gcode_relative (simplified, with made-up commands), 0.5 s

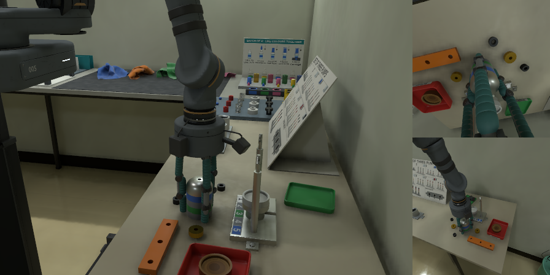R 530 -56 19, 0 0 -100, -50 86 0, 54. Base. Camera 658 -694 429, -17 92 -36, 98 18 1

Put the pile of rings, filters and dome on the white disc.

G91 G1 X1.2 Y0.2 Z7.3 A0.0 B0.0 C0.5 S48.7
